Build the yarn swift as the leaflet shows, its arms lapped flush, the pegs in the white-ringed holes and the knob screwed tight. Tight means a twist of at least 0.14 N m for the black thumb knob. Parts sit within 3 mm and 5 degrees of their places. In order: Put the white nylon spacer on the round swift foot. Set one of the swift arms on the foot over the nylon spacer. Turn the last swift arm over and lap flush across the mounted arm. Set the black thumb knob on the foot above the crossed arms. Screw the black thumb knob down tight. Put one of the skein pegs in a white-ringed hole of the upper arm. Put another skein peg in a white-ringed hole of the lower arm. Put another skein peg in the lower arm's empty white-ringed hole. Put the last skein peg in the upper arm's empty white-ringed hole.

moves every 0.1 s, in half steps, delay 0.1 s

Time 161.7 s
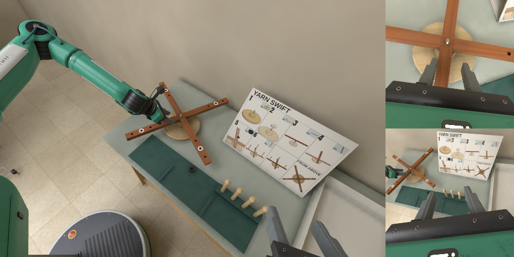C555 R542573261523564573595500470056e514615173 L481666380555580526543500410047e372584399

L560502411492522532500
L559506404491524534500
L552512403491524536500e625486450
L548514403491524536500e619494445
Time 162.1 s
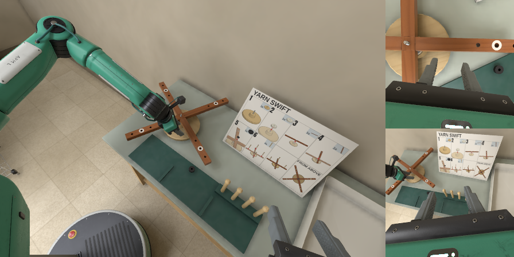C555 R543572261523564573595500470056e514615174 L494666362539591515529503404047e395578392

L544518401491524536500
L536526399491524536500
L529530400491522534500
L519536415493518526500
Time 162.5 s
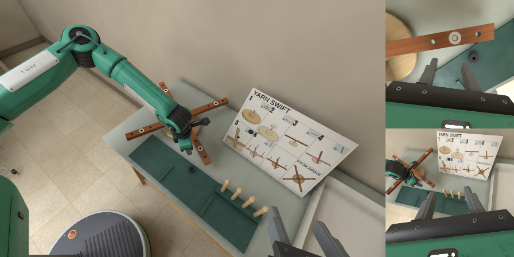C555 R543572260523564573595500470056e514615174 L504670341514599504510503401047e419579380

L509542435496512516500
L503544463498506508500
L499540484
L497524496
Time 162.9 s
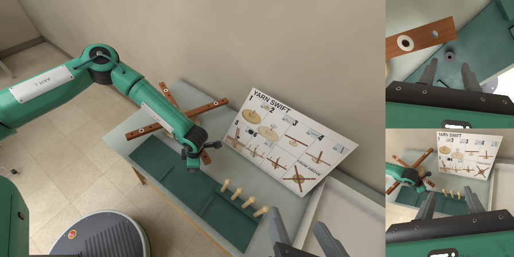C555 R543572260523564573595500470056e514615174 L507680326500600500500500400047e432588369

hold
hold
hold
hold
hold
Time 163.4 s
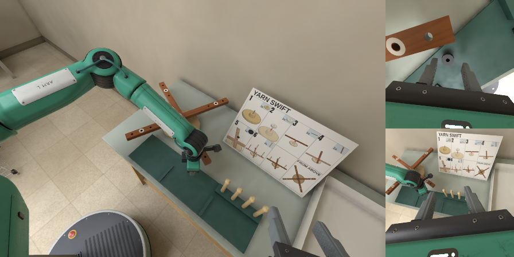C555 R543572260523564573595500470056e514615173 L507683326500600500500500400047e433589369

L498498504
hold
hold
hold
L496514503500488500500
